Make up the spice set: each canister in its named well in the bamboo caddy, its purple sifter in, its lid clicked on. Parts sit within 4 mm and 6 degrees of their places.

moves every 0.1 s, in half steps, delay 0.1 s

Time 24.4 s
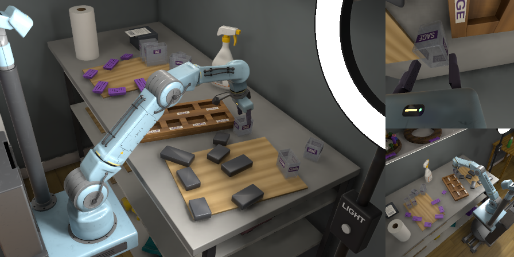C536 R555721570519598508461500592061e483661515

R501520496
R503508491500500500482
R503502491
R503502495
R502500498
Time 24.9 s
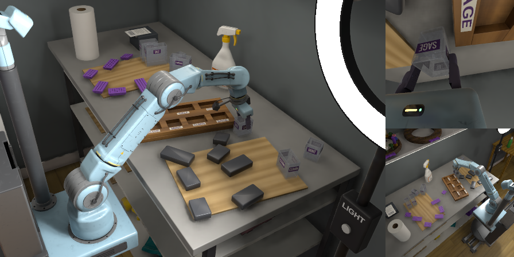C536 R555726569520598508461500592052e484661514

hold
hold
R500500500500500500496
hold
hold
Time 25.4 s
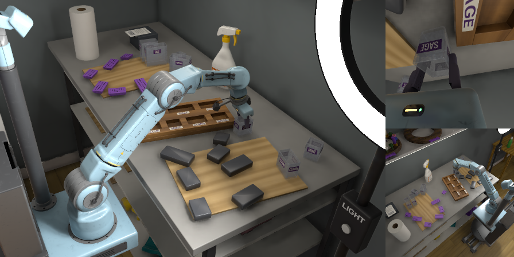C536 R555726569520598508461500592046e484661514

R500486500
R498470500
R494454503498502500500
R487444510496504501500
R468444527494506503500
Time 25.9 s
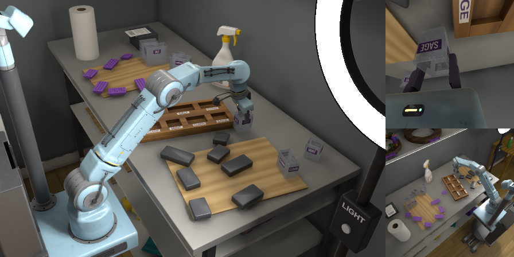C536 R555719569519598507462501592046e483660514

R448454541492508503500
R435474551490508504500
R431492553490508502500
R440506546490508502500
R451512536
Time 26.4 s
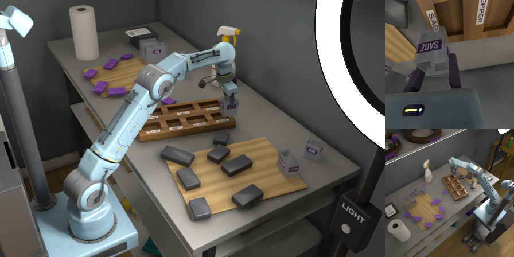C536 R539711581518598498468507595046e475660522

R471516523496502503500
R484516513
R493512505
R498506500
hold
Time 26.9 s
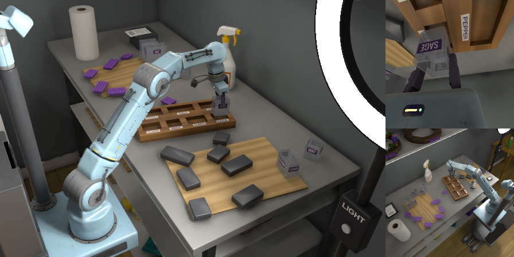C536 R533714585516599496470509595046e472661527

hold
hold
R500500500
R500504500
R500510500
R500512500
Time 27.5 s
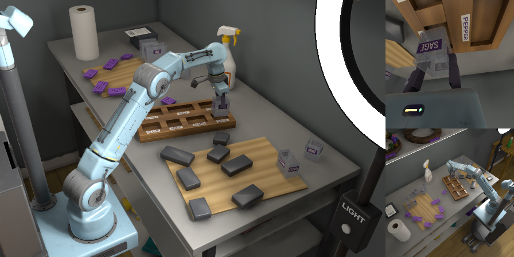C536 R533715585516599496470509595046e472661527

R500510500
R500508502
R503506506
R503502506504500497500e505500493
R500502500509500494500e501484480
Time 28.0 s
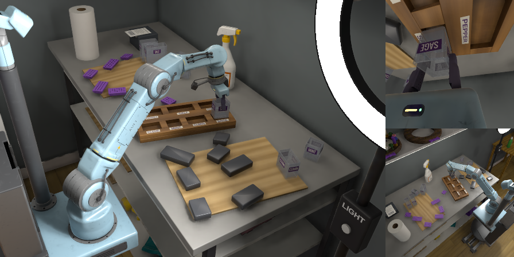C536 R534718586516599496470509595046e472661527

R499502496515500496500
R499504494514500496500
R499506496510500496500
R497508496
R500510498
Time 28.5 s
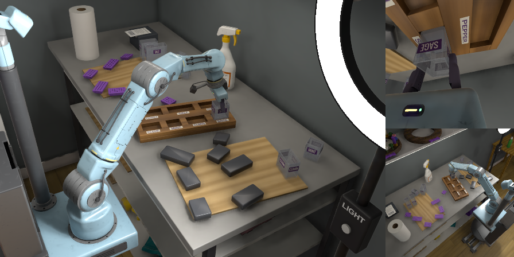C536 R533719585520598506470500595046e471656521

R500508500
R500508500
R498510498
R500510500
R500504500
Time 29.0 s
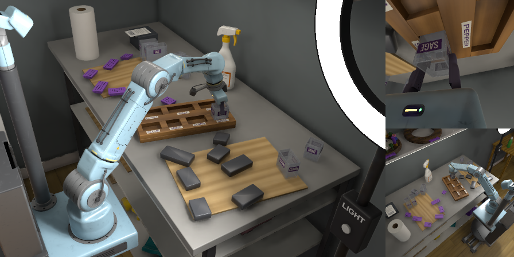C536 R533721585520598506470500595046e471656521

hold
hold
R500502502500500500513
R500500502
R499498506
R497494507
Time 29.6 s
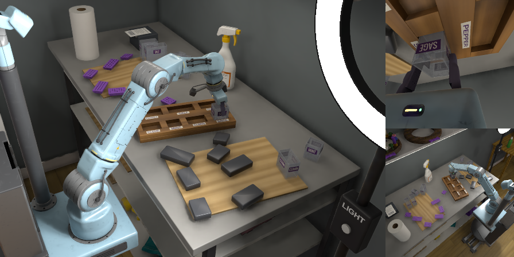C536 R533722585520598506470500595059e471656521

R499482504
R502466500
R506450489500498500500
R516444473498496500500
R535454442488486500503
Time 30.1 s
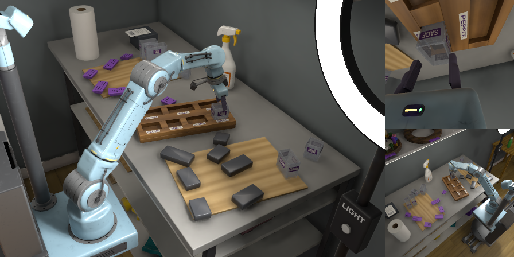C536 R534713584520598506469500595059e471656521

R551472415477472497503
R556486404467458499500
R555492400458450503500
R558496404455448507500
R558496404455446511500
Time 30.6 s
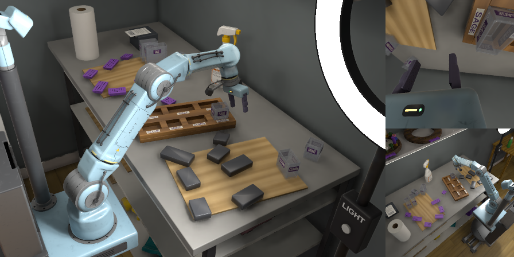C536 R548707561521597486439525576062e475655515

R555496402455446513500
R555498402456448517500
R554498404455450521500
R556500404455450523500
R554500406456452527500
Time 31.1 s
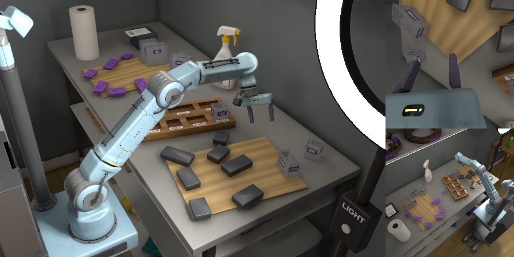C536 R563706534521588456409533524062e484660512

R556502404456454531500
R556506404459458533500
R554510404463464532500
R546516420473474522500
R537520439484486513500
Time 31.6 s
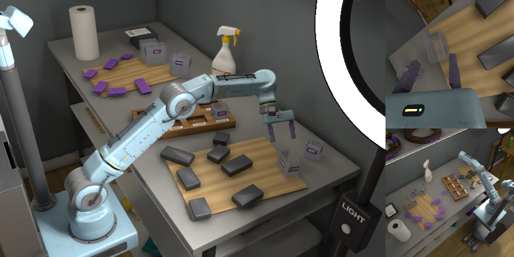C536 R578708508519572434402506479062e494669510

R524518460491494507500
R515520479
R505514493
R500506498
R500502500
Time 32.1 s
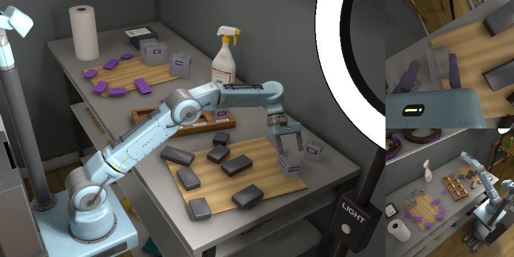C536 R583712501518569430403500474062e498673507

hold
hold
R500510502500498500500
R502520502
R502528502
R500532502
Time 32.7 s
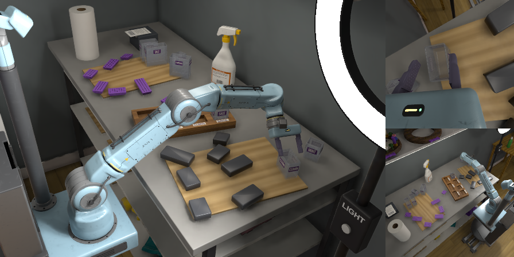C536 R583715501519569431404500473062e498673507

R500532502
R500532500
R504522501
R509510503500500500481
R509502503
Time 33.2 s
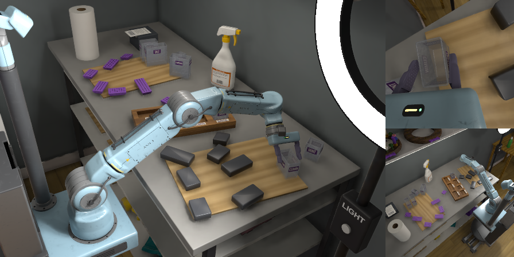C536 R584723501519569431404500473062e499675507

R504500501
hold
hold
hold
R500500500500500500496
hold
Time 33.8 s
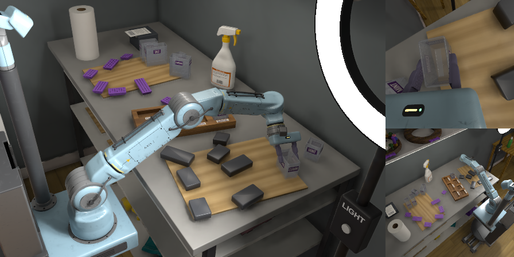C536 R585723501519569431404500473046e500676508

hold
R500484500
R500466500
R495444505502496500500e489478492
R486430512504490501500e478464489
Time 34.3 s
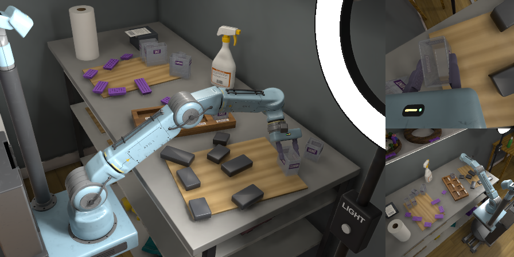C536 R585718501519570431404500473046e500676508

R470420527507480503500e458440488
R454424544511470504500
R440436556513458506500
R429452566513450506500
R424468571513448504500
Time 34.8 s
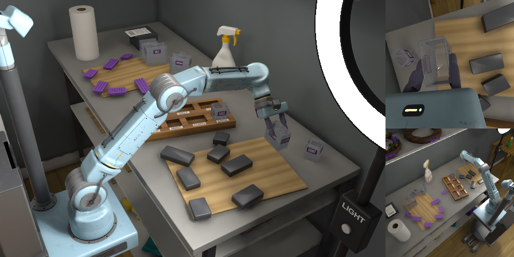C536 R573699512534576445415500447046e486658503

R422478573513446504500
R420486573511446502500
R420492573508446499500
R421496575507446495500
R421500575507446493500
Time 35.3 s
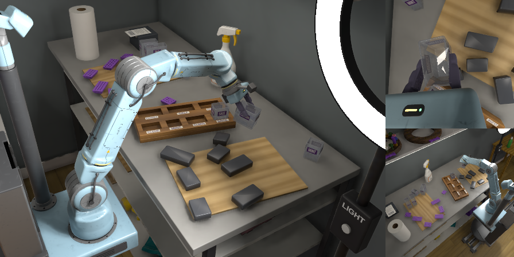C536 R551694532555580475453505412046e464640495

R419504576505446491500
R418508574504446487500
R417514576503446483500
R419520576501448484500
R424534571499456484500
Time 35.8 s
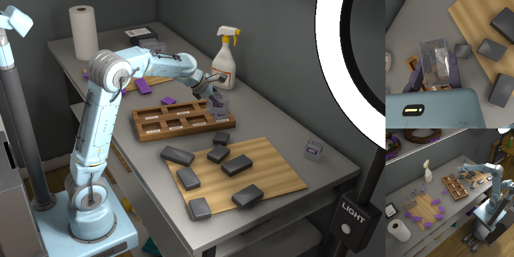C536 R528697553568573510503511401046e447633489

R431548564499462484500
R449554547502474488500
R468554527501486494500
R484544513500494498500
R495532505500498498500
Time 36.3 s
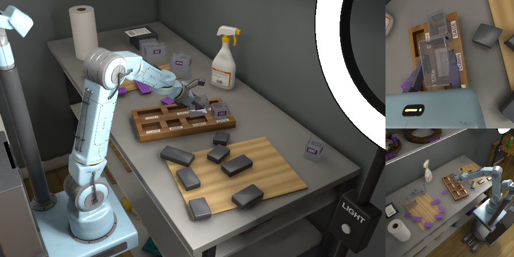C536 R514710565570565528530509405046e443632492

R500518502
R500508500
hold
hold
hold
R500502498
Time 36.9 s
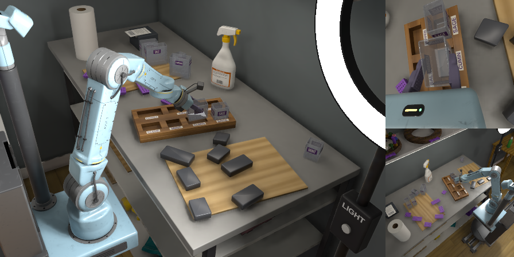C536 R514714566571565528530508405046e445633494

R502508498
R502510498500500502500
R500510498
R500510498
R498508498
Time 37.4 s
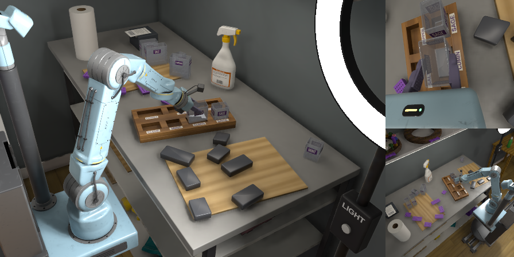C536 R514716565570565528530509405046e445634494

R497504494
R497500494496500501500
R500502502488500502500
R501506506486500502500
R501506506488500502500
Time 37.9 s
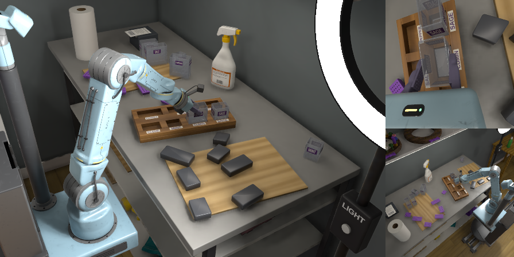C536 R514717565570567525530504405046e446634495

R501506504492500503500
R500510502
R500510502
R500508502
R500508500
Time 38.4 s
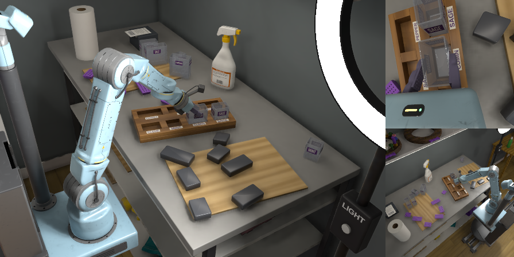C536 R514719566569570522530500405046e448635498

R500510500
hold
R500502500
hold
hold
R500502498500500500513
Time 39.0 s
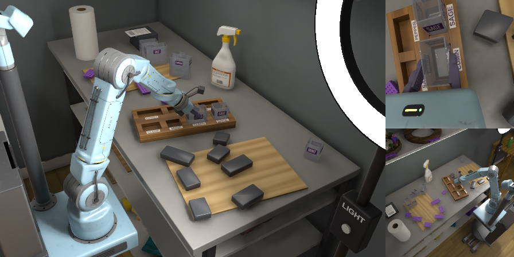C536 R514721566569569522530500405046e449635498

R502500498
R503498495
R503494493
R501480494
R502466498
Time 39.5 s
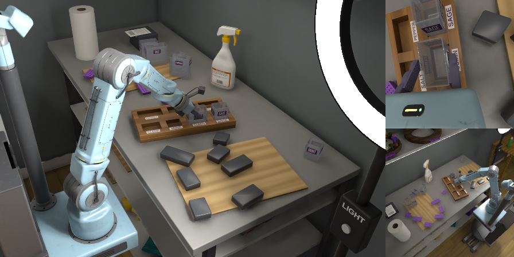C536 R514720565569569522530500405059e448635498

R511450494
R528446487500502500500
R559456475500508500500
R587474464498514502500
R605486457498520502500
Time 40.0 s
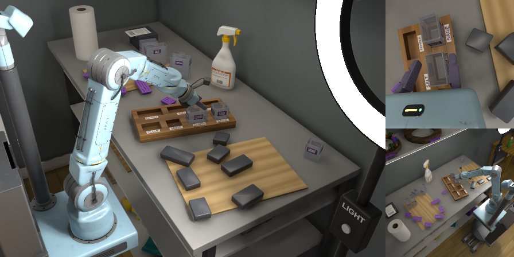C536 R521708562569569520528500404059e446633493

R602492456498526500500
R600496456498528500500
R602498454500530500500
R604498451500532498500e563532512
R602498456498532498500
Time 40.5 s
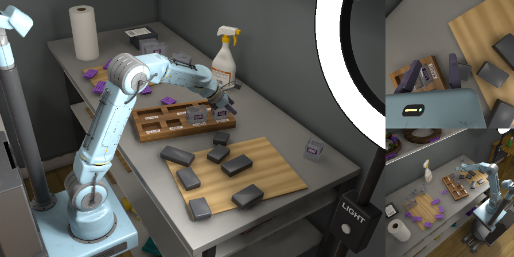C536 R549706550571571502504499400059e460639496

R600500456497530496500
R600500456499530496500
R600500454499530494500
R602502454499530494500
R600506456499530492500
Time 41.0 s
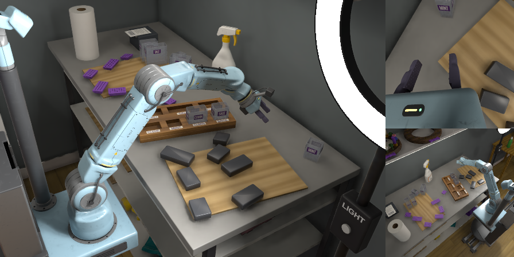C536 R577706538570569480474498403059e478651501

R598506454499530492500
R591510459497524492500
R582512465497520494500
R572514470499516494500
R565522474499510496500
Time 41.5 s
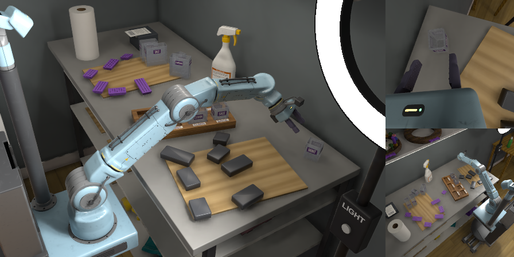C536 R603708526566565462451499413059e497672507

R551524476499506496500
R532524485
R515518496
R506510499
R504504501
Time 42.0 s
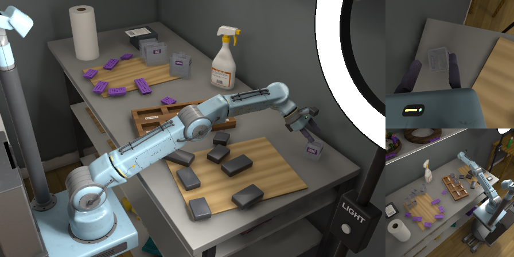C536 R614714521566563458446500416059e507690509

R500500500
hold
hold
hold
R500510502
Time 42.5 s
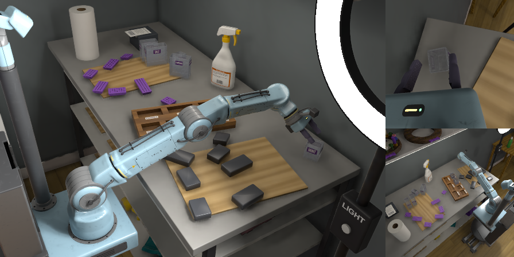C536 R615714521566563458446500416059e508690509

R500520502498500500500
R500530502
R500532502
R500532500
R500530500
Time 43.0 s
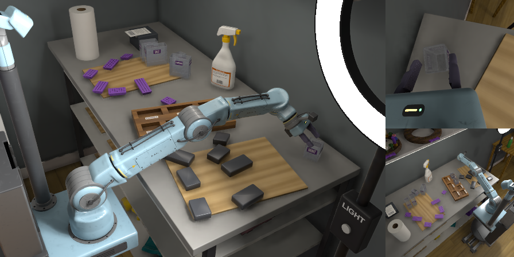C536 R615720522566563458446500416059e507690509

R503520504
R505510507500500500484
R503504508
R503500504
hold
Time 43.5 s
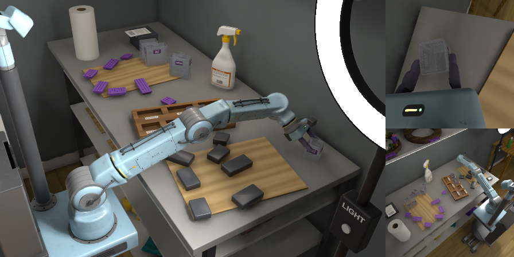C536 R616725523566563458446499416053e508693510

hold
hold
R500500500500500500496
hold
hold
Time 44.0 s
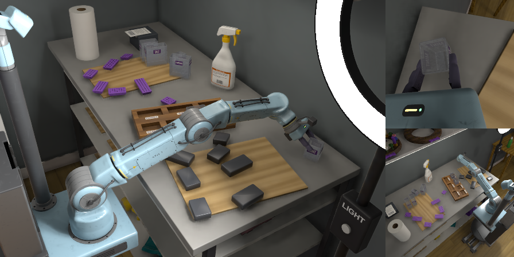C536 R616725523566563458446500416046e508694510

R496484499
R489466496
R485444494
R481428497502498500500
R476412502502494502500
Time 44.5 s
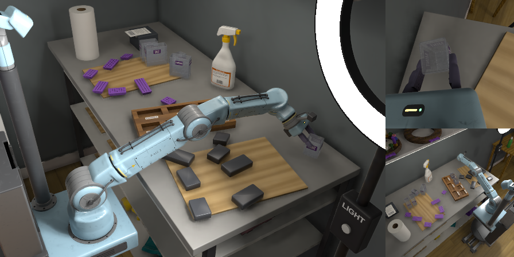C536 R614718522566562458446500416046e507689509

R469400507502490502500
R459408521502486500500
R446424531502484500500e451418481
R438450530502484502500e441416475
R434480520502486502500
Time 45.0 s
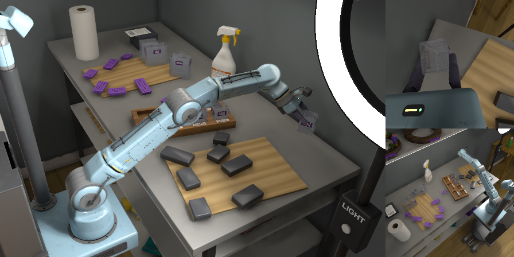C536 R603694526569563466455501411046e497670506

R428496521502486500500
R415498526502482500500
R405498527504482501500
R397500528504480501500
R395500529502480500500
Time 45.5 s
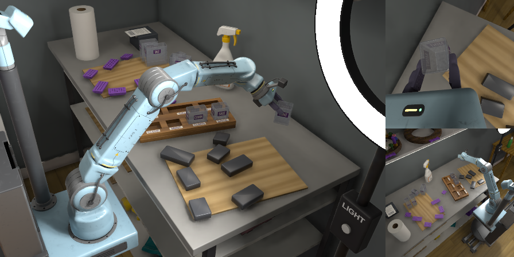C536 R582692532574564479470503405046e477649499

R395500529502480500500
R395500531502480500500
R395500529502480500500
R394500531502480500500
R395498529502480498500
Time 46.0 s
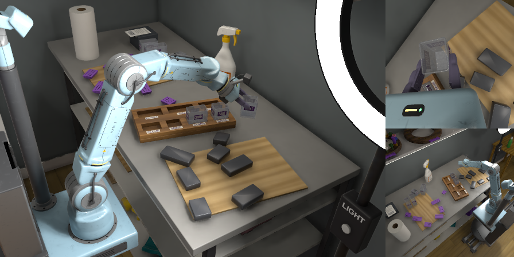C536 R553692540577564495489505401046e455636492

R395498529504480497500
R393500529504480497500
R394500531501480496500
R395498531501480496500
R395500529501480496500
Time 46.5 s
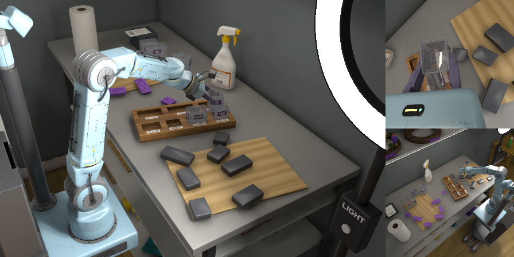C536 R523691548578561512509508401046e436630484

R395508529501480496500
R397520528502482498500
R413544524502486498500
R430568519502488498500
R454576515502492498500
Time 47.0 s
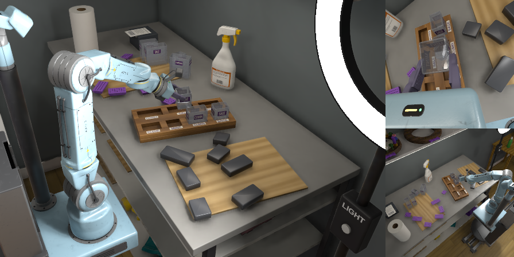C536 R496696555577558526526508404046e424628478

R475570508
R490552504502498500500
R498534500
R500520500
R500510500
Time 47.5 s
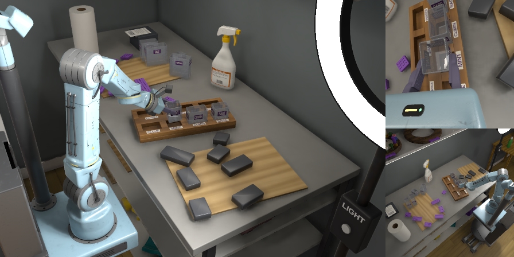C536 R489712557577556530530509405046e430629485

hold
R500500500
hold
hold
hold
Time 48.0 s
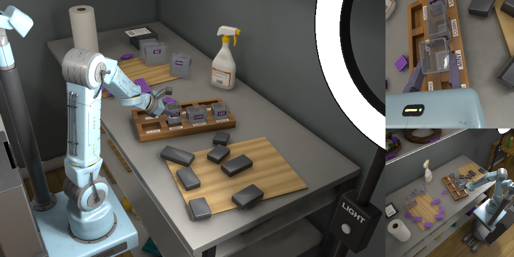C536 R489714557577556530530509405046e431630486

R500504500
R500510500
R500512500500500498500
R500510500
R500510500
R497506496
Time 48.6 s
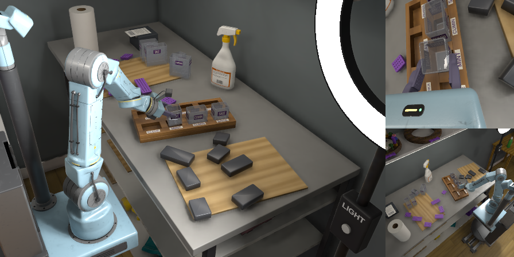C536 R489716557577556530530509405046e432630488

R497504492498500500500
R497502496492500503500
R501502504487500506500
R503504506487500506500
R503506506489500506500
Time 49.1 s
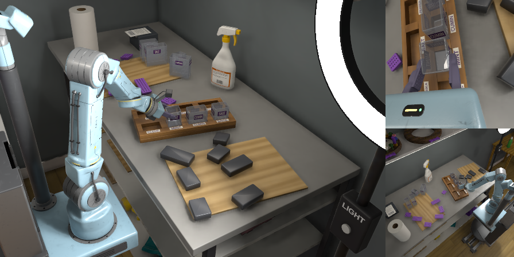C536 R489717557576559527530504405046e432630488

R503508506492500503500
R503508504
R500508502
R500508500
R500510500
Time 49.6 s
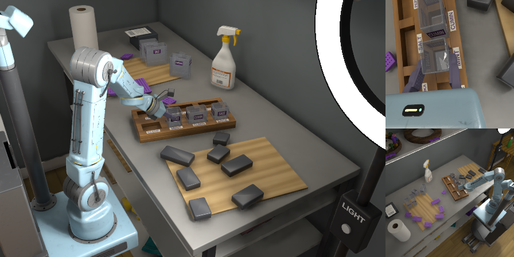C536 R489719558575562523530500405046e435631490

R500510500
R500508500
hold
hold
R500502498498500500513
